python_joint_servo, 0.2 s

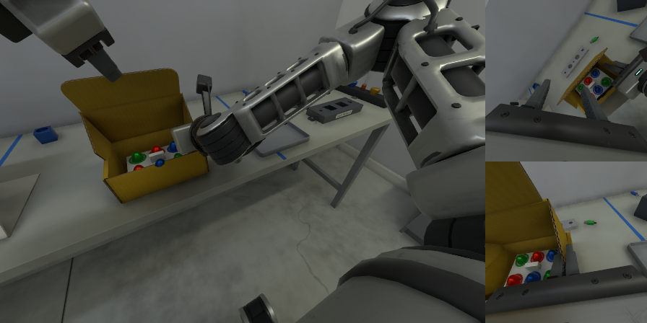R joints 115 35 -120 130 -153 76 110, 504 -105 105, 91 4 -40, 6 -100 2, 2. L joints 129 22 -88 108 -101 86 22, 457 13 287, 77 -9 -63, -60 -45 -67, 60. Torso joints 255. Base. Head -28 42. Camera 113 -39 335, 66 -35 -67, -47 -88 0
right.servo_j([2.004, 0.602, -2.098, 2.260, -2.668, 1.335, 1.916])
right.gripper.move(0.002)
left.servo_j([2.247, 0.392, -1.540, 1.890, -1.763, 1.495, 0.386])
left.gripper.move(0.060)
torso.move(0.255)
base.move(0.000, 0.000, 0.000)
head.move(-0.489, 0.731)

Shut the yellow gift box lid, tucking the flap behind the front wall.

right.servo_j([2.004, 0.604, -2.098, 2.257, -2.663, 1.328, 1.914])
right.gripper.move(0.000)
left.servo_j([2.236, 0.335, -1.551, 1.766, -1.752, 1.464, 0.156])
